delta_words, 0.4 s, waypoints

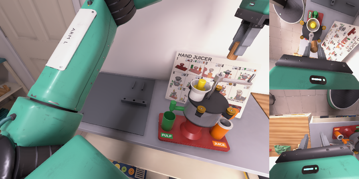R 603 204 81, 0 100 0, -99 0 11, 43. L 299 139 348, -4 100 0, 16 0 99, 24. Base. Head 36 40. Camera 565, 0 64 76, 100 0 0

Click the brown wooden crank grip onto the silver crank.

R right 0 tipaway 1 tipleft 1 L right 73 up 3 near 31 tipaway 0 close 9 B500500500 E500500
